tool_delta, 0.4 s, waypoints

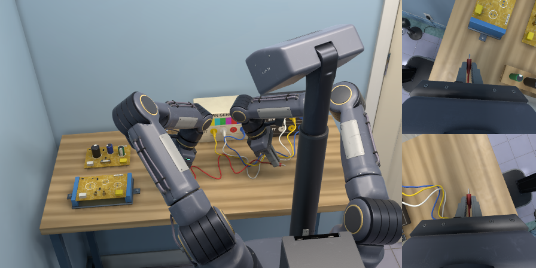R 196 1084 1238, 47 87 -11, -21 -1 -98, 11. L -148 1087 1191, -45 88 -16, -31 1 95, 11. Base. Camera 1165, -3 61 79, 100 4 0

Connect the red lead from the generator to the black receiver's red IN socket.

R542445507527500451495 L437534454471501552495 B500500500
